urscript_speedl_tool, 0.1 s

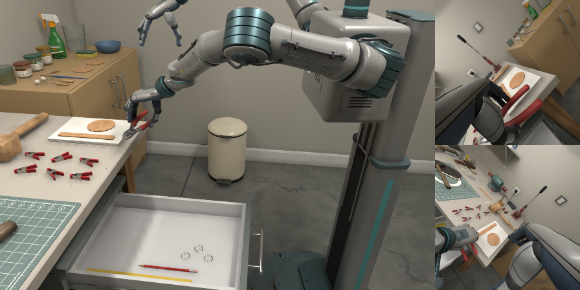R -176 234 1071, 0 100 0, -99 0 -11, 93, tips 15 -10 122, 21 103 119, 4 105 123, -13 105 119, -28 101 98. L -232 450 964, -24 97 -3, 93 22 -29, 46, tips 15 -16 122, 21 -78 123, 4 -76 123, -13 -74 119, -27 -72 107. Camera 798, 1 49 87, 100 -1 0

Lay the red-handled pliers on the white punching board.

speedl(in_tool([0.000, 0.000, 0.000, 0.00, 0.00, 0.00]), a=5) # right
rq_move(0) # right
set_thumb([0.000, 0.000, 0.000]) # right
set_index([0.000, 0.000, 0.000]) # right
set_middle([0.000, 0.000, 0.000]) # right
set_ring([0.000, 0.000, 0.000]) # right
set_little([0.000, 0.000, 0.000]) # right
speedl(in_tool([0.095, -0.194, 0.054, 0.07, -0.03, -0.41]), a=5) # left
rq_move(169) # left
set_thumb([0.000, 0.000, 0.000]) # left
set_index([0.000, 0.000, 0.000]) # left
set_middle([0.000, 0.000, 0.000]) # left
set_ring([0.000, 0.000, 0.000]) # left
set_little([0.000, 0.000, 0.000]) # left
